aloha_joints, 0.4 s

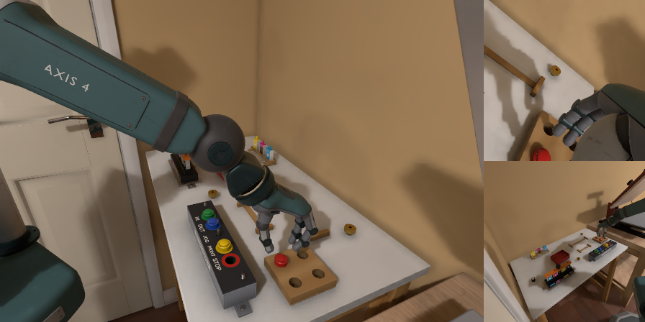R joints -45 15 108 20 0, 441 401 925, 0 0 -100, 71 71 0, 31, tips 15 24 124, 24 70 126, 6 70 125. Torso joints 492. Base. Camera 570 48 1263, -47 77 -43, 85 52 0
[-0.783, 0.254, 1.889, 0.354, 0.000, 0.33, 0.015, 0.024, 0.124, 0.024, 0.070, 0.126, 0.006, 0.070, 0.125, 0.492, 0.000, 0.000, 0.000]

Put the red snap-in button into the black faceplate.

[-0.782, 0.297, 1.926, 0.273, -0.001, 0.33, 0.015, 0.024, 0.125, 0.024, 0.070, 0.126, 0.006, 0.070, 0.125, 0.492, 0.000, 0.000, 0.000]
